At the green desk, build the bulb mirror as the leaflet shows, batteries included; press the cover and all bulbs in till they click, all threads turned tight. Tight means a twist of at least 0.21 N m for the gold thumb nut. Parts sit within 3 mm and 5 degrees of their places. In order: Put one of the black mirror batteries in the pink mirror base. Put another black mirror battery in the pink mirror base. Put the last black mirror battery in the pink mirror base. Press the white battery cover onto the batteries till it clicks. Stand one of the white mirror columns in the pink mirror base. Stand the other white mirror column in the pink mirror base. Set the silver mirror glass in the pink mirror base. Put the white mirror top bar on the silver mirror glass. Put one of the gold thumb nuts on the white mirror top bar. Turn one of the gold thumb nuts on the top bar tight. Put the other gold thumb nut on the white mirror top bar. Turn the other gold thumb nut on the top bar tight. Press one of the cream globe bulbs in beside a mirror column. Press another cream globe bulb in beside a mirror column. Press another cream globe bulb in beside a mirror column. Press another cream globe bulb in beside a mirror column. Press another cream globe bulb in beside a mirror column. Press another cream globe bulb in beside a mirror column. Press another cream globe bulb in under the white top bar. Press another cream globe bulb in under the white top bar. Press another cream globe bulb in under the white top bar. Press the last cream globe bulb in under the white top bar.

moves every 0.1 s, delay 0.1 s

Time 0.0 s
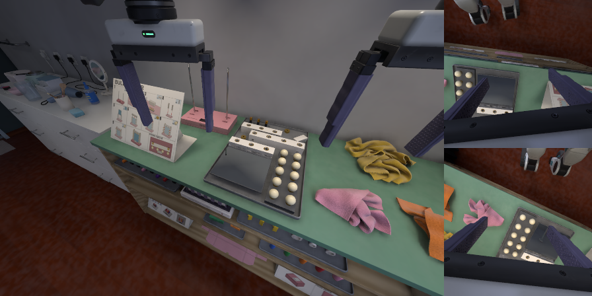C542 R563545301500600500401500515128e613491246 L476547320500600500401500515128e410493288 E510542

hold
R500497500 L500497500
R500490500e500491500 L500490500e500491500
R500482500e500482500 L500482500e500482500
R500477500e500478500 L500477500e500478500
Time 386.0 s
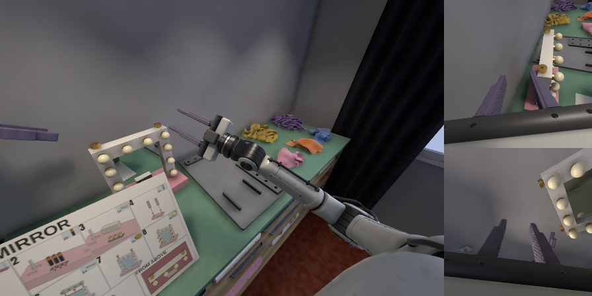C533 R462548366414477545455577454050e583594306 L373554343533554578592501461050e418513256 E470533

L480514457496497503500
L484517464493498502500
L486518476493500500500
L490515488495501499500
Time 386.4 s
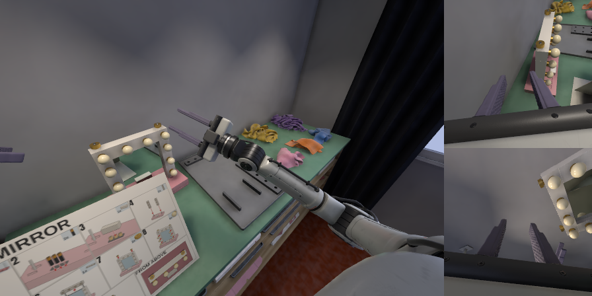C533 R462548366414477545455577454050e582594306 L365561327529560574593500463050e417511255 E470533

L495508496
R500500500
hold
hold
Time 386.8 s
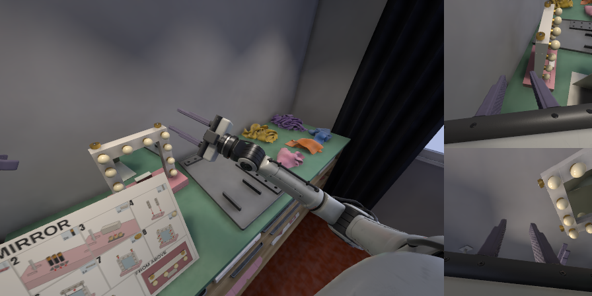C533 R462548366414477545455577454050e582594306 L364562327530561573593499463050e415512254 E470533

hold
hold
L500500501
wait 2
L500500500
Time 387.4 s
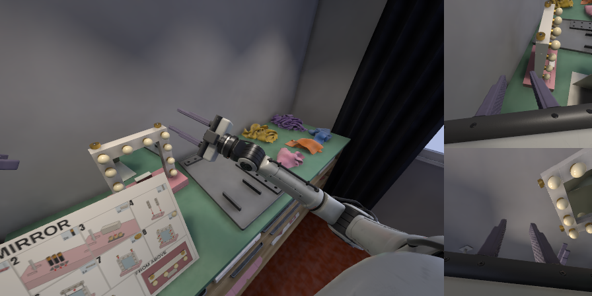C533 R462548366414477545455577454050e582594306 L364562327530561573593499463050e415512254 E470533

hold
hold
hold
hold
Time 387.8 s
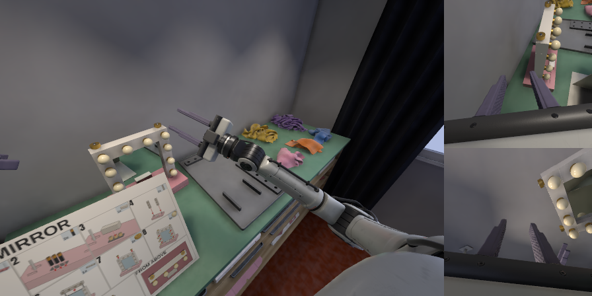C533 R462548366414477545455577454050e582594306 L364562327530561573593499463050e415512254 E470533

hold
hold
hold
hold
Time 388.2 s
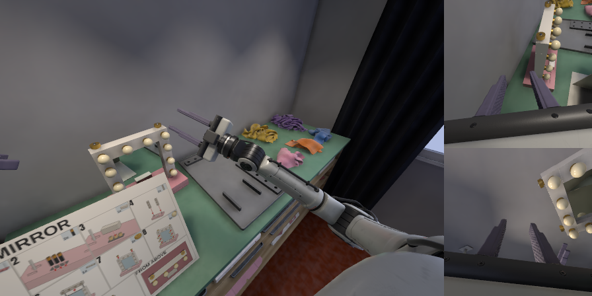C533 R462548366414477545455577454050e582594306 L364562327530561573593499463050e415512254 E470533

done
